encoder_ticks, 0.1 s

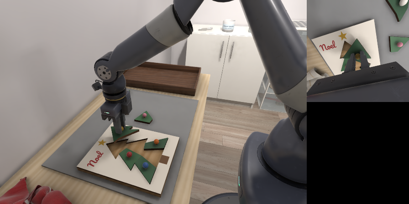R joints -8 47 77 0 56 3, 566 68 82, 0 -1 -100, 9 -100 1, 16. Torso joints 474. Base. Camera 259 456 511, 35 -75 -56, -91 -41 -2
1960,2585,2922,2044,2682,2078,16,474,0,0,2048

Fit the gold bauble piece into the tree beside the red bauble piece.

1924,2596,2927,2044,2665,1960,13,474,0,0,2048
